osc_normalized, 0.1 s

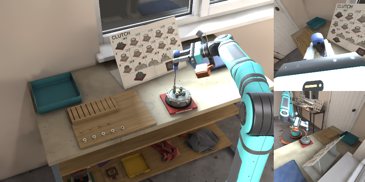R 612 -265 276, 74 55 -38, 60 -80 1, 33. Camera -161 671 1103, 57 -50 -65, -68 -74 -2

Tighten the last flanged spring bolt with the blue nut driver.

[0.003, -0.001, 0.000, -0.004, -0.001, -0.110, 1.00]
